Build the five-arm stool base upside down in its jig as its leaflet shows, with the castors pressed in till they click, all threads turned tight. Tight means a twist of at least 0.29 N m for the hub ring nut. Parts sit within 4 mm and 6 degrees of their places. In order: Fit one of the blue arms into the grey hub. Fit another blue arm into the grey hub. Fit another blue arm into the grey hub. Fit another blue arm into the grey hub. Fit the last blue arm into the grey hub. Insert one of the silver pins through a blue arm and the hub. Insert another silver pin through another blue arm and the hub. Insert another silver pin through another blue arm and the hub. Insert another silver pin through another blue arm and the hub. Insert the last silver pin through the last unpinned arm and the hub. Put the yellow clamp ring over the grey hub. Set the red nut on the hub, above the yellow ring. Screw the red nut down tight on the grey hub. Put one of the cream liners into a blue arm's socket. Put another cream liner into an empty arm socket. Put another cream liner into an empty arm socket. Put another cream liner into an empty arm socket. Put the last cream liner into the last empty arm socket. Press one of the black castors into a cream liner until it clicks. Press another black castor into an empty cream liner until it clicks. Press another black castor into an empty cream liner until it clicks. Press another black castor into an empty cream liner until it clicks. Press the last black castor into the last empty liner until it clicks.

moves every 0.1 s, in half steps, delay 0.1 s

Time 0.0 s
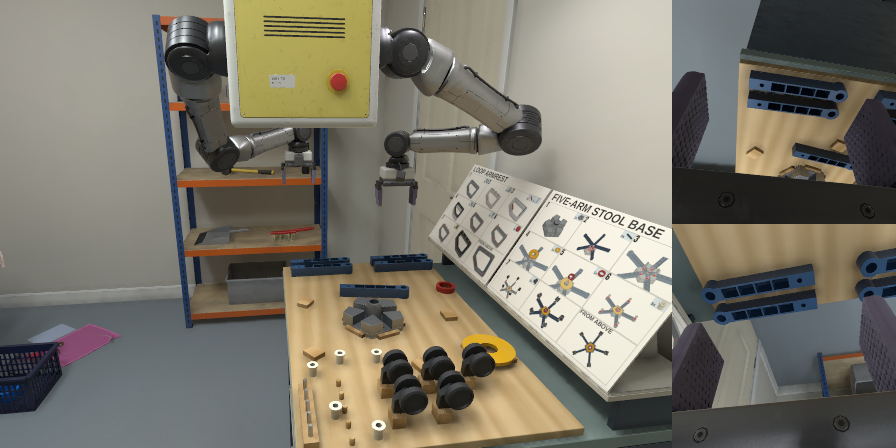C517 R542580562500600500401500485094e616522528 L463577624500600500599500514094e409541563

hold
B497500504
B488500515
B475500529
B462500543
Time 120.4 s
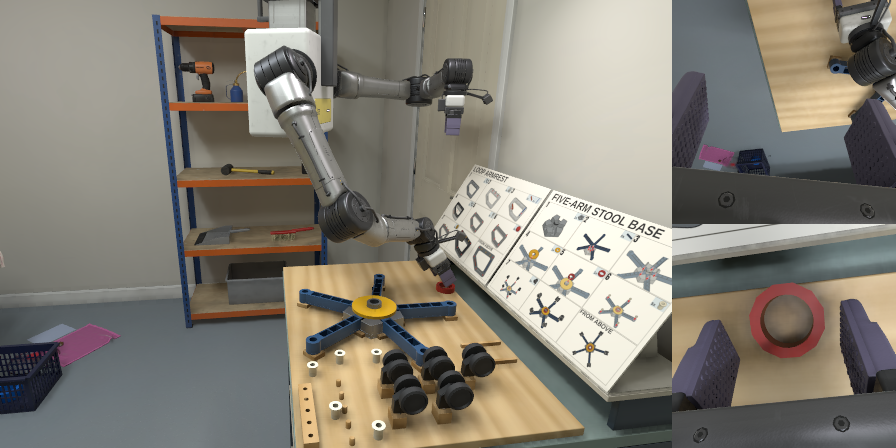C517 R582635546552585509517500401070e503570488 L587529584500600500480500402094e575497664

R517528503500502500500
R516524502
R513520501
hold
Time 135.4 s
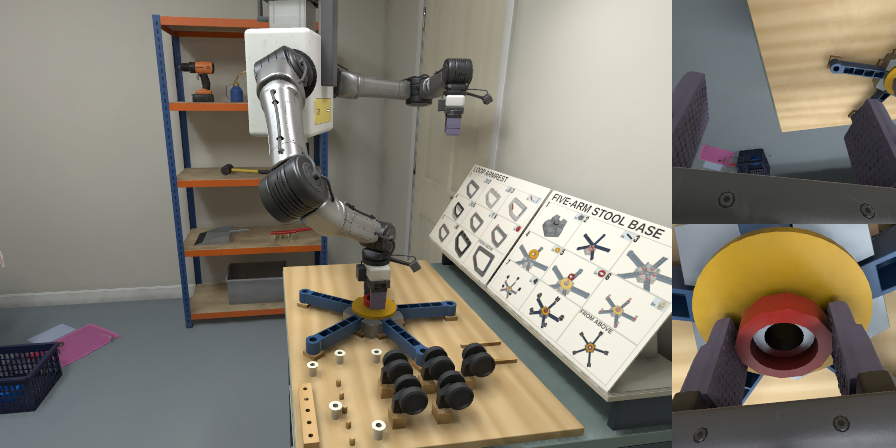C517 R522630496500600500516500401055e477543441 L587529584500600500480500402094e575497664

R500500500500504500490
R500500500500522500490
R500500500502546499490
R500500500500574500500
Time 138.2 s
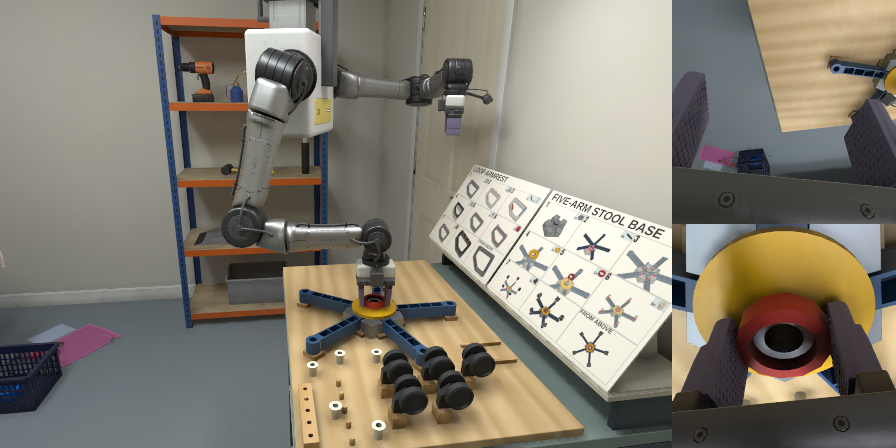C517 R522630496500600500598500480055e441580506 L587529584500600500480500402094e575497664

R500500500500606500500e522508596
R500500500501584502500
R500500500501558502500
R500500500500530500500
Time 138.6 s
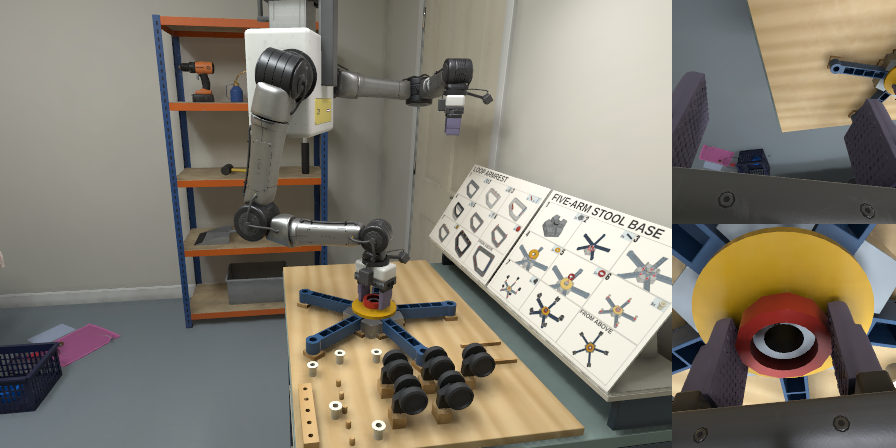C517 R522630496500600500567500426055e445582523 L587529584500600500480500402094e575497664

R500500500500510500500
hold
hold
R500500500501500502511
hold
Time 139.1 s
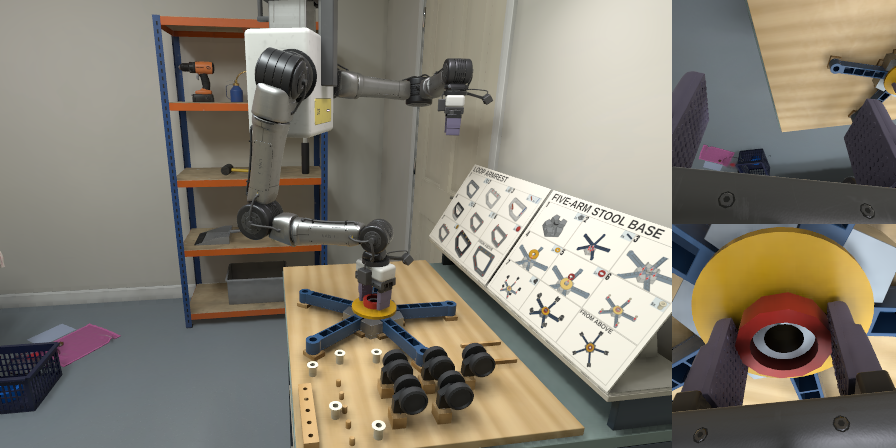C517 R522630496500600500563500423055e446582525 L587529584500600500480500402094e575497664

hold
hold
hold
hold
R500500500500488500500
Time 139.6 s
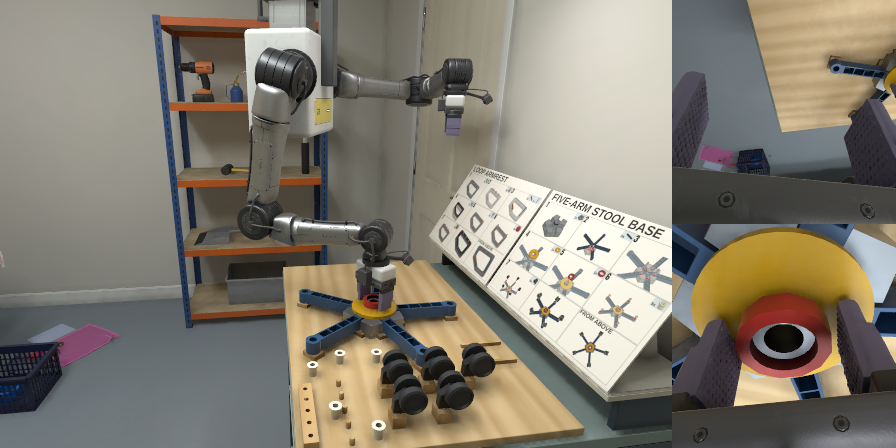C517 R522630496500600500563500423066e446582525 L587529584500600500480500402094e575497664

R500500500500464500500
R500500500500436500500e479498437
R500498500500410500500
R499498498502394499500
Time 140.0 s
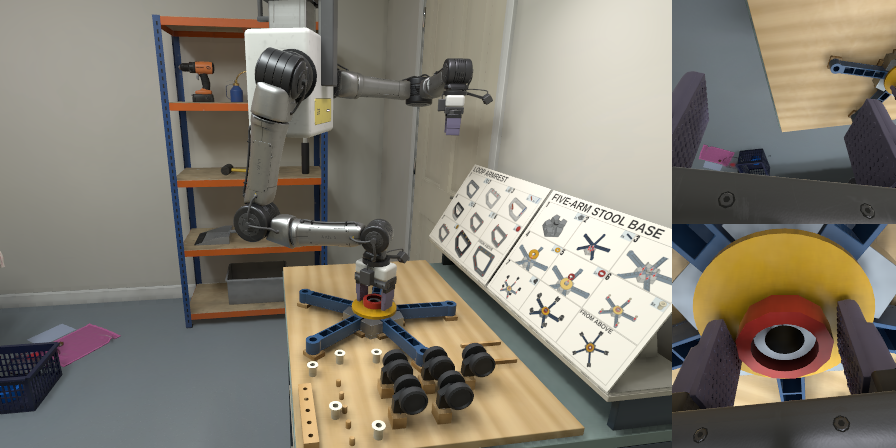C517 R522630496499600500586500449066e442581513 L587529584500600500480500402094e575497664

R500500500502386499500e487484388
R500500500500386500500
R502500499500386500500
R503500501503386501500
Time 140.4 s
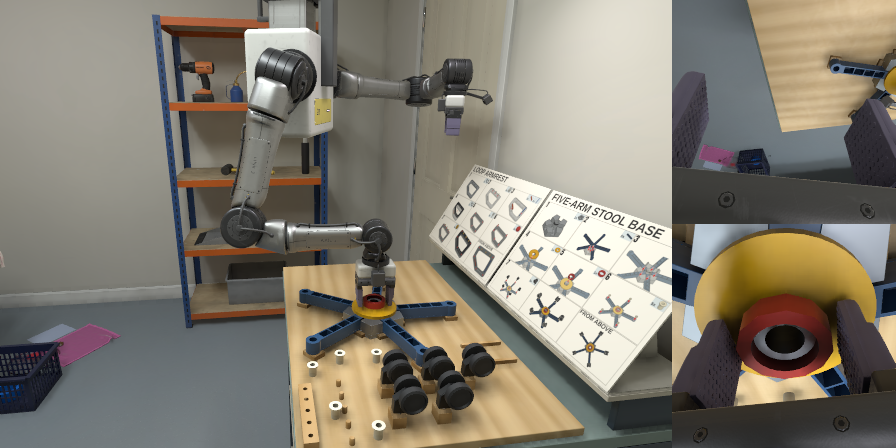C517 R522630496500600499595500531066e441577489 L587529584500600500480500402094e575497664

R500500500503388501500
R499498498500386500500
R500500500500386500500
R500500500500388500500
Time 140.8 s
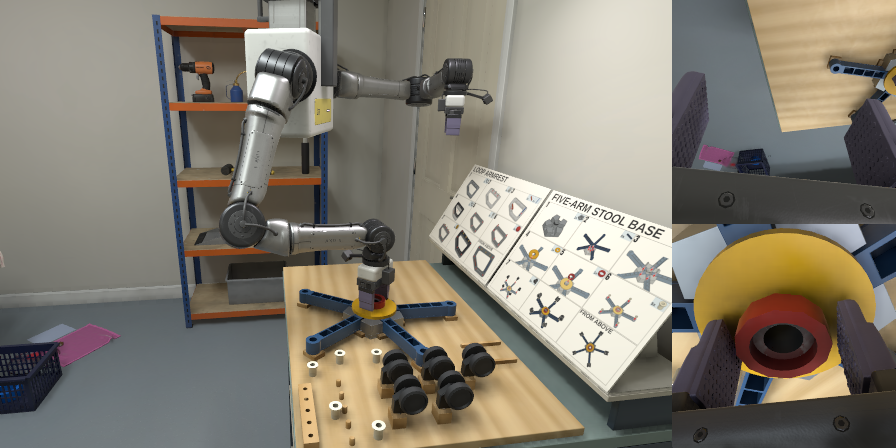C517 R522630496500600499538501592066e446570470 L587529584500600500480500402094e575497664

R500500500503386501500
R500500500501386502500
R502500499500386500500
R501500502500386500500
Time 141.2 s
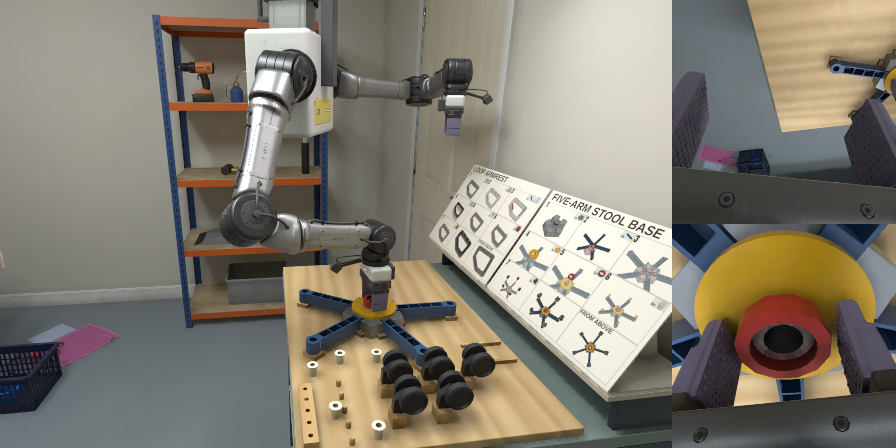C517 R522630496500600499455500589066e454562457 L587529584500600500480500402094e575497664

R500498500500388500500
R500498500501386502500
R500500500501386502500
R500500500500386500500
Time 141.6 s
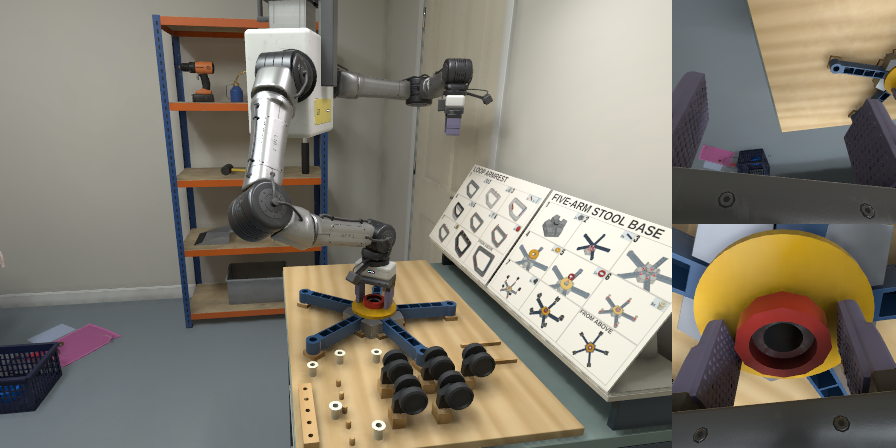C517 R522630496500600500403500524066e463555449 L587529584500600500480500402094e575497664

R500500500502388499500
R500500500501402502500
R502500499500424500500
R501500502500450500500
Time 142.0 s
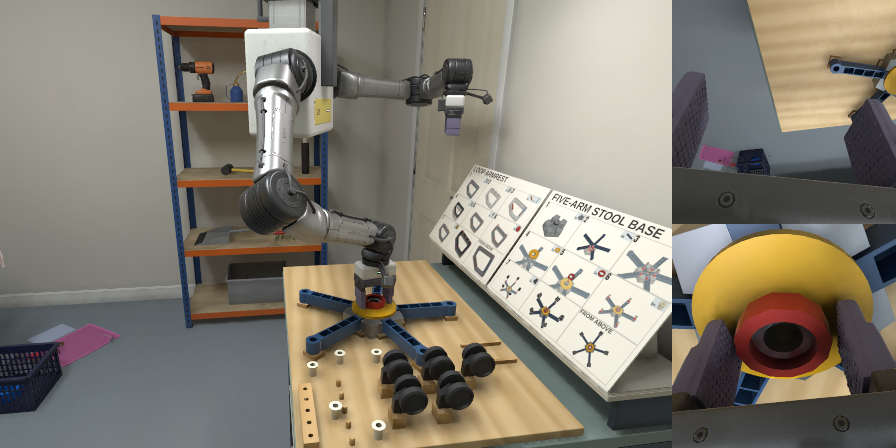C517 R522630496500600500414500449066e469550445 L587529584500600500480500402094e575497664

hold
R500500500500496500500
hold
hold
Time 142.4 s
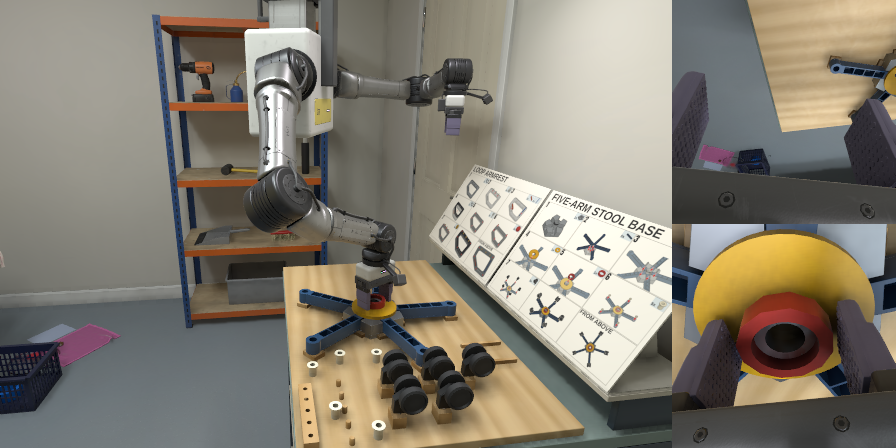C517 R522630496500600500423500436066e469549444 L587529584500600500480500402094e575497664

R500500500500500500460
R500500500500500500460
R500500500500500500460
hold
R500500500500502500460
R500500500500502500460
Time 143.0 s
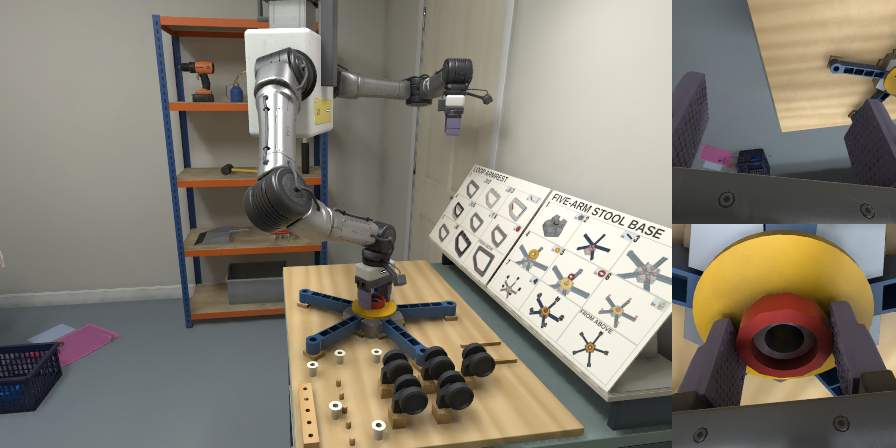C517 R522630496500600500423500436056e469549444 L587529584500600500480500402094e575497664

R500500500500500500490
R500500500500500500490
R500500500500512500490
R500500500500532500500
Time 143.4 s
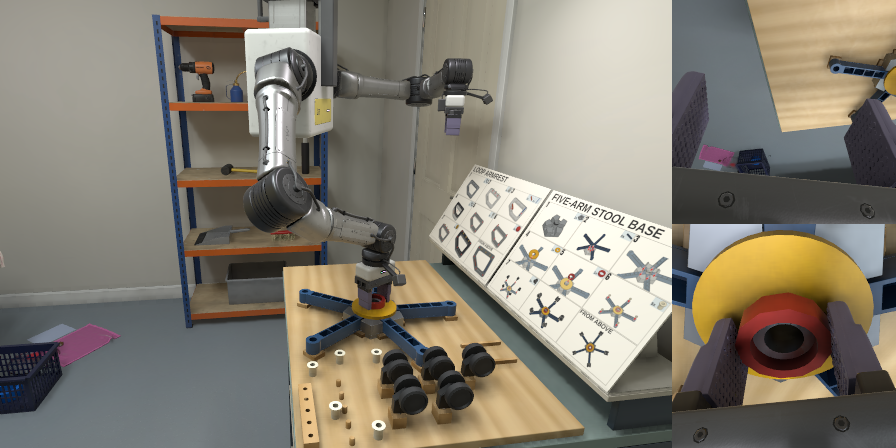C517 R522630496500600500420500439055e469549444 L587529584500600500480500402094e575497664

R501500502500558500500
R501500502500584500500
R501500502500600500500
R501500502500606500500
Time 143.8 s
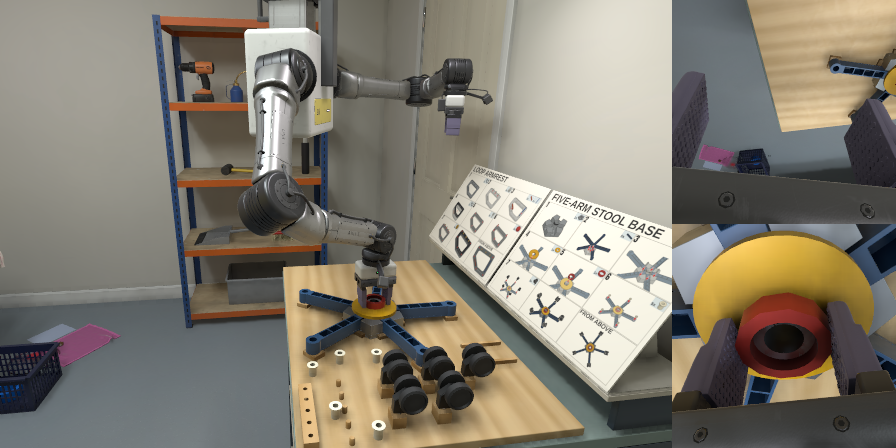C517 R522630496500600500400500493055e465553447 L587529584500600500480500402094e575497664

R501500502500608500500
R501500502500608500500
R501500502500610500500e460532537
R501500502500610500500
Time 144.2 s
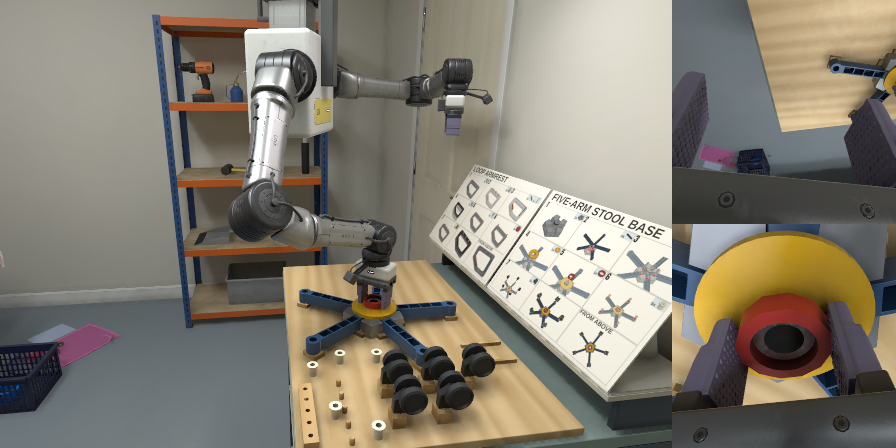C517 R522630496500600500426500568055e457559454 L587529584500600500480500402094e575497664

R501500502500608500500
R501500502500608500500
R501500502500608500500
R501500502500608500500
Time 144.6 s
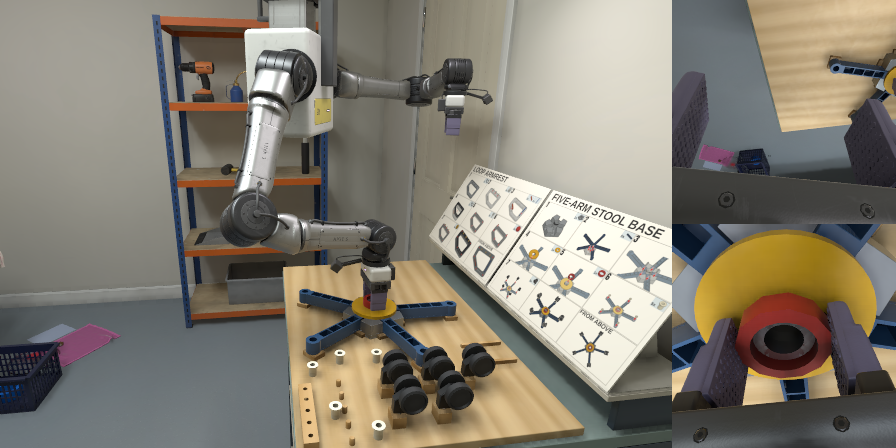C517 R522630496500600500499500600055e449566464 L587529584500600500480500402094e575497664

R501500502500610500500
R501500502500608500500
R501500502500608500500
R501500502500608500500
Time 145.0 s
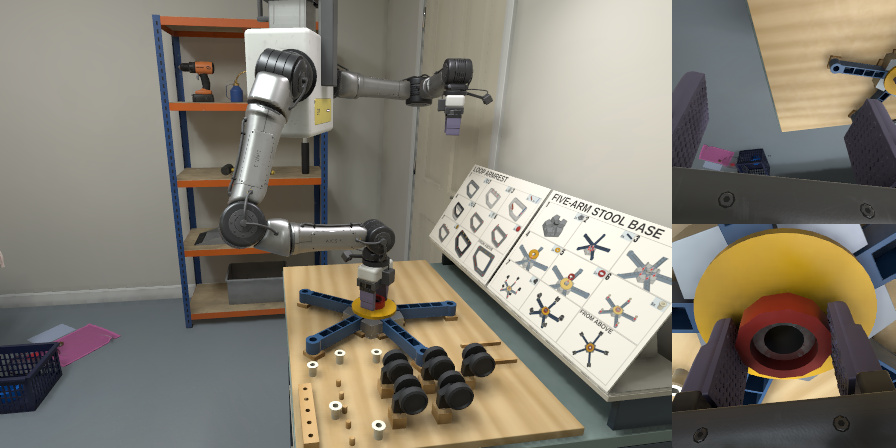C517 R522630496500600500572500569055e443574480 L587529584500600500480500402094e575497664

R501500502500610500500
R500500500500610500500
R500500500500608500500
R500500500500608500500
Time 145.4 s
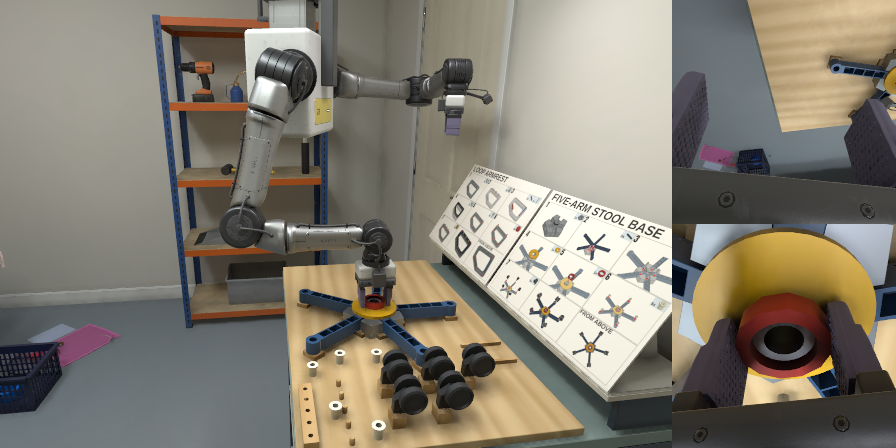C517 R522630496500600500600500494055e441579501 L587529584500600500480500402094e575497664

R500500500500608500500
R500500500500606500500e523510598
R500500500500594500500
R500500500500572500500
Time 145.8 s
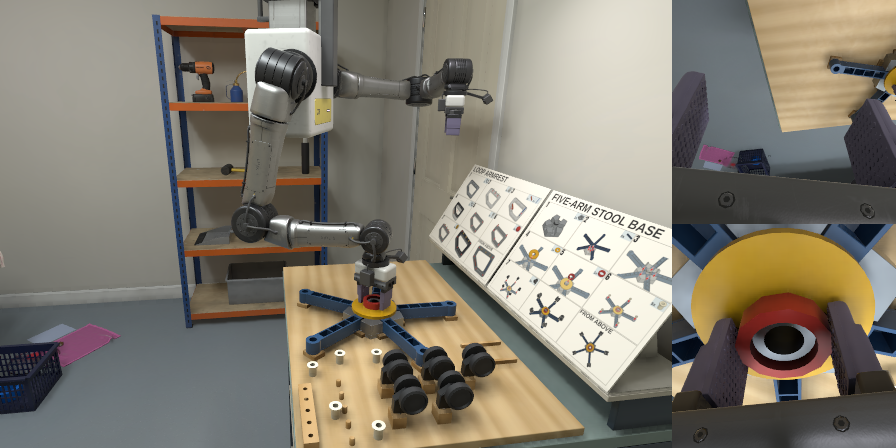C517 R522631496500600500568500426055e445582522 L587529584500600500480500402094e575497664

R500500500501544502500
R500500500501518502500
hold
hold
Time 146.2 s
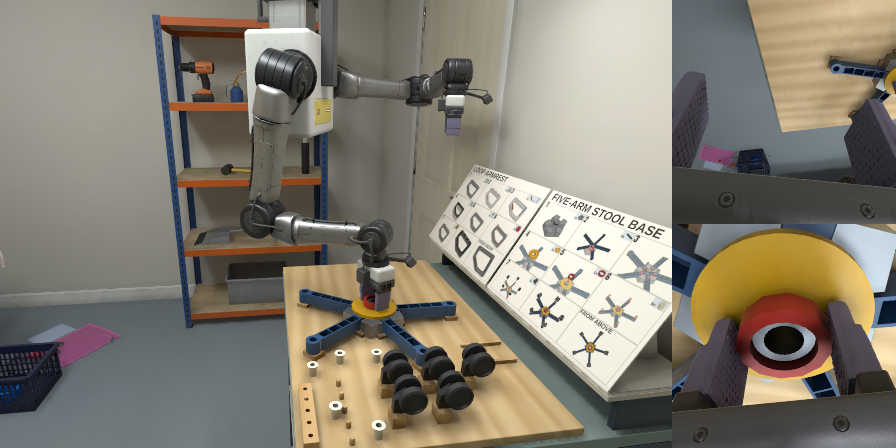C517 R522631496500600500551500414055e447582528 L587529584500600500480500402094e575497664

R500500500500500500511
hold
hold
hold
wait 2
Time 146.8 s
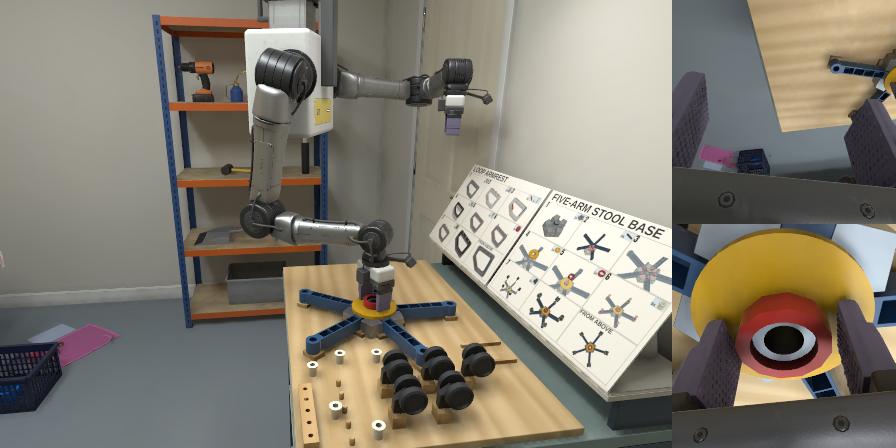C517 R522631496500600500551500414066e447582528 L587529584500600500480500402094e575497664

R500500500500486500500
R500498500500464500500e486500461
R500498500500436500500
R499500498500410500500
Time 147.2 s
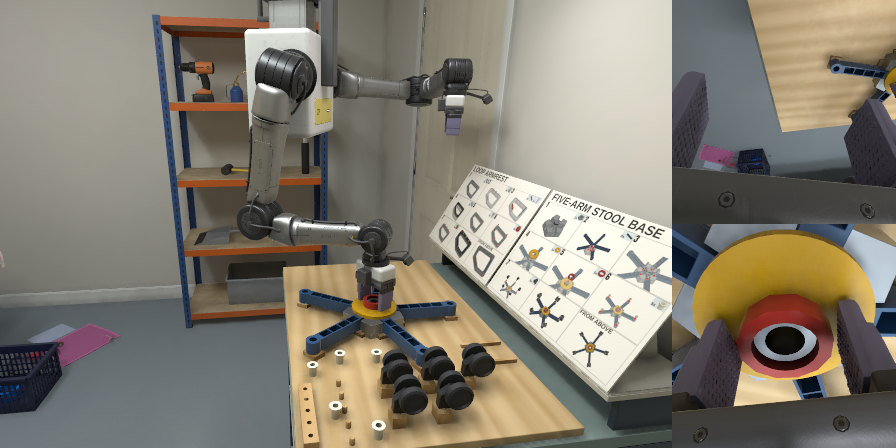C517 R522630496500600500572500431066e444582521 L587529584500600500480500402094e575497664

R500500500500394500500e478492396
R500500500500388500500
R502500499500386500500
R502500499501386502500
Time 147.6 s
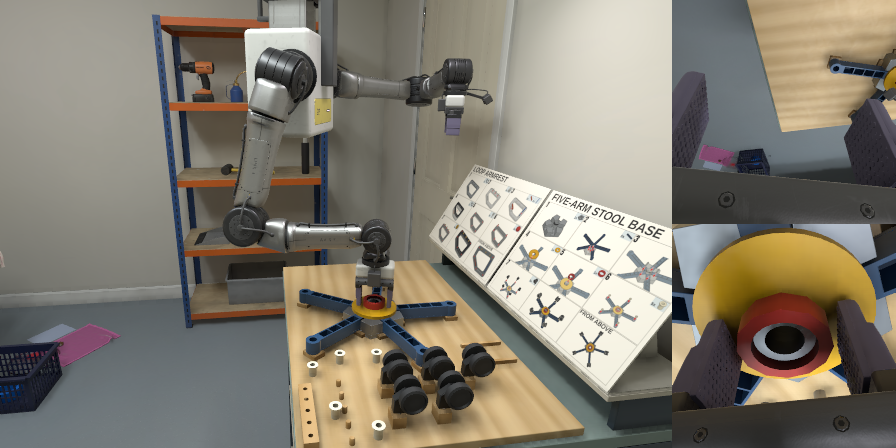C517 R522631496500600499600500507066e441579498 L587529584500600500480500402094e575497664

R500498500501386502500
R500498500502388499500
R500500500502386499500e523464402
R500500500501386502500
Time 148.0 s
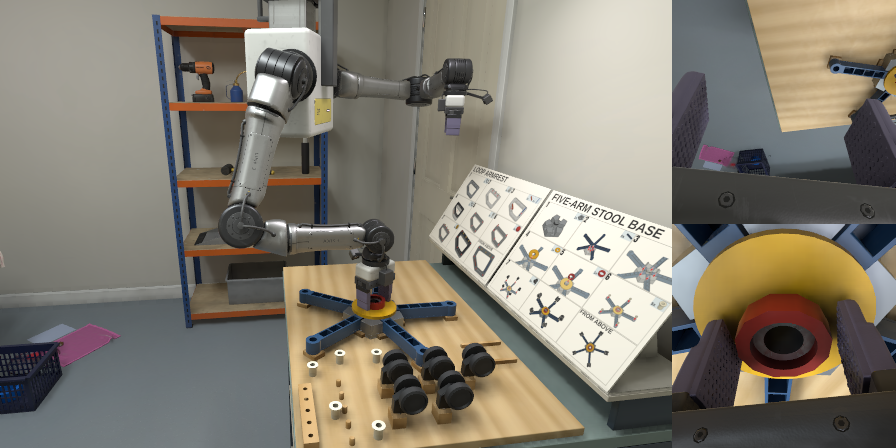C517 R522630496500600500560500580066e444572477 L587529584500600500480500402094e575497664

R502500499501386502500
R503500501502386499500
R500500500502388499500
R500498500500388500500
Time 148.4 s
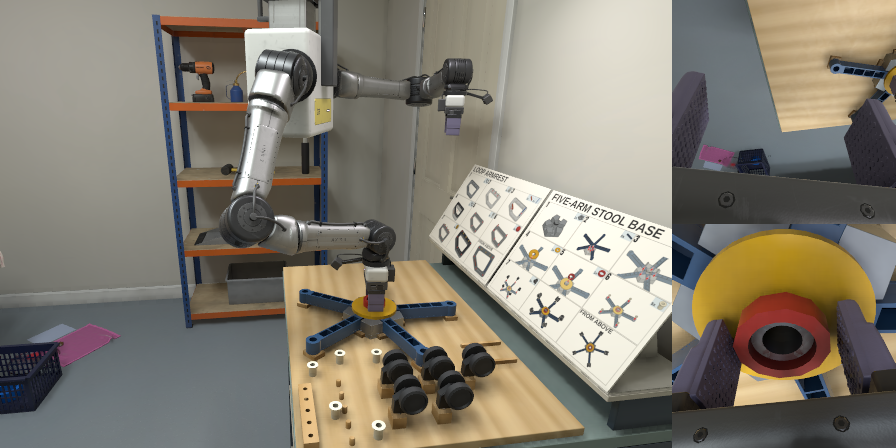C517 R522631496500600500479500598066e451564461 L587529584500600500480500402094e575497664

R502498499500386500500
R503500501500386500500
R500500500501386502500
R498500501501386502500
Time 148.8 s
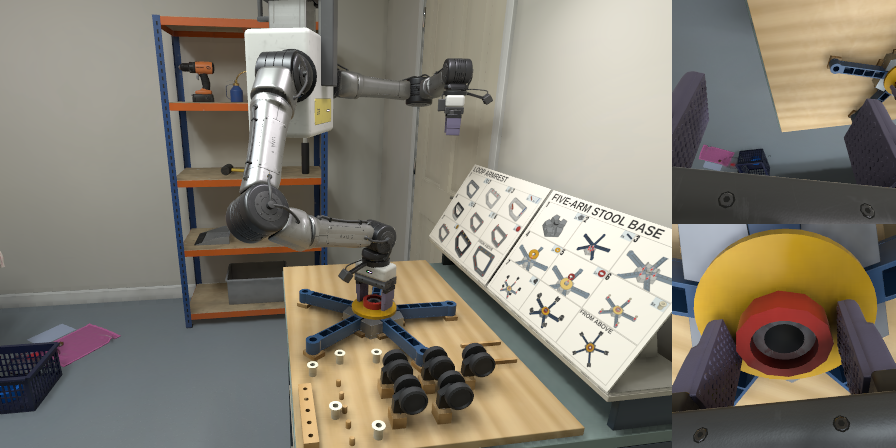C517 R522630496500600500412500547066e460557451 L587529584500600500480500402094e575497664

R500500500500386500500
R500500500500388500500
R500500500500402500500
R500500500502422499500
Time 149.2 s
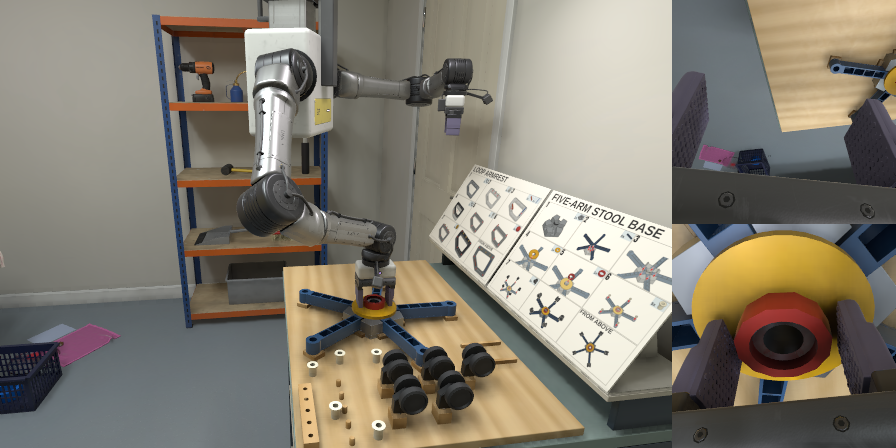C517 R522631496500600500405500469066e467551446 L587529584500600500480500402094e575497664

R500500500500450500500
R502498499500480500500
hold
R500500500
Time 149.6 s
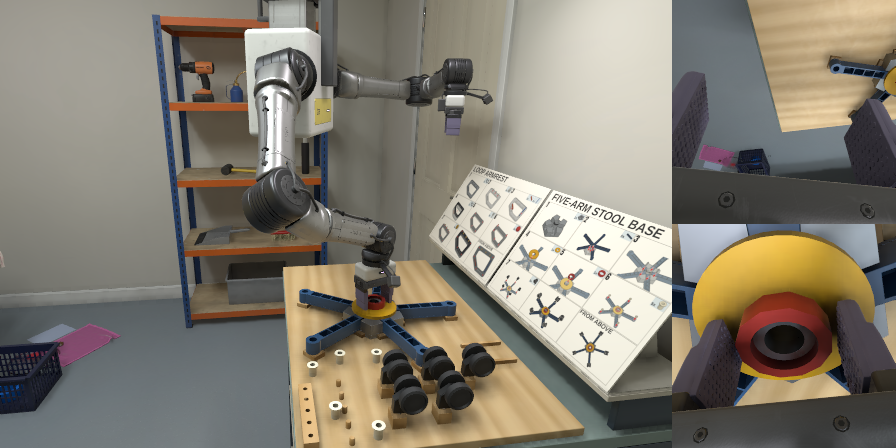C517 R522630496500600500414500448066e468550445 L587529584500600500480500402094e575497664

hold
R501500502500500500460
R500500500500500500460
R500500500500500500460
hold
R500500500500500500460
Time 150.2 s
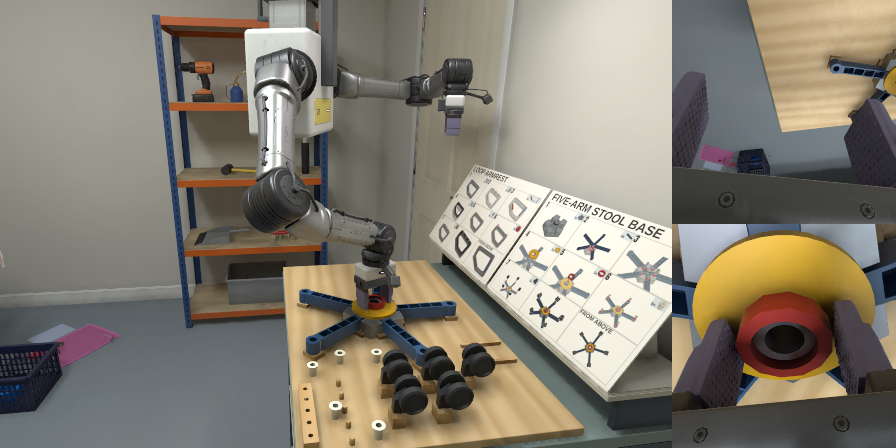C517 R522630496500600500414500449056e468550445 L587529584500600500480500402094e575497664

R500500500500500500490
R500500500500512500490
R500500500500534500490
R500500500500564500500
